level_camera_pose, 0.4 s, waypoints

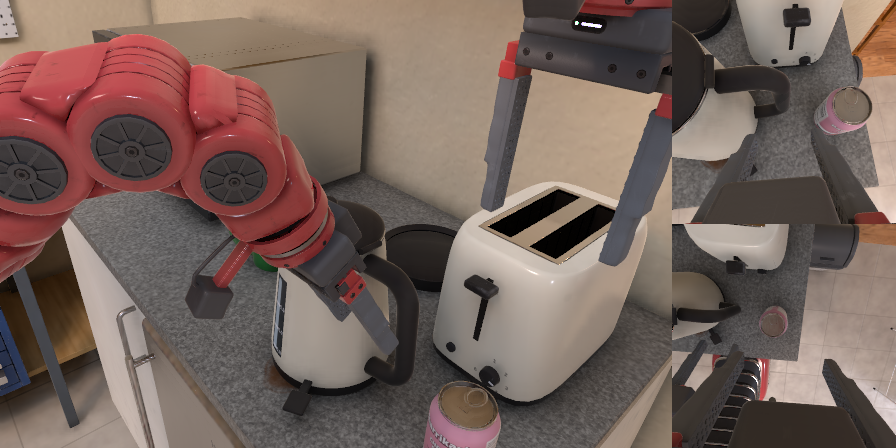R 154 167 303, 0 100 0, 65 0 -76, 80. L 33 322 365, 42 87 26, 64 -7 -77, 54. Camera 490, 1 50 86, 100 -3 0
R538542326500600500565500424080 L508581341542587526564493423054

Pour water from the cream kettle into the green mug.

R539542326500600500565500424080 L514587345
